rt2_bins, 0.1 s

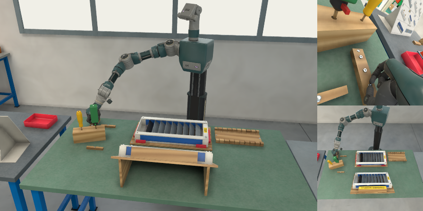R 624 -457 17, -1 0 -100, 92 -39 -1, 0, tips 17 37 105, 18 59 107, 7 45 65, -10 42 58, -22 41 52. Base. Camera 1824 705 926, -79 -44 -43, -49 87 0

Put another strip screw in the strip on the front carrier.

0 127 129 132 128 128 128 255 128 129 128 128 128 128 128 128 128 128 128 128 128 128 128 128 128 128
